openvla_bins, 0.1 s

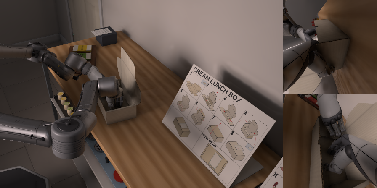R -130 65 1405, 0 80 61, 15 -60 79, 38, tips 14 23 133, 24 76 135, 6 79 135, -11 82 131. L -136 -37 1488, 79 25 57, -36 -56 74, 19, tips 16 -34 133, 25 -71 135, 6 -69 134, -11 -69 132. Base. Camera 920, 0 -80 -60

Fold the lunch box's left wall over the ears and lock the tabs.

128 128 128 128 128 128 104 128 128 128 128 128 128 128 128 128 128 128 128 128 128 128 128 128 128 6 128 127 128 128 129 128 128 129 128 128 128 128 128 128 128
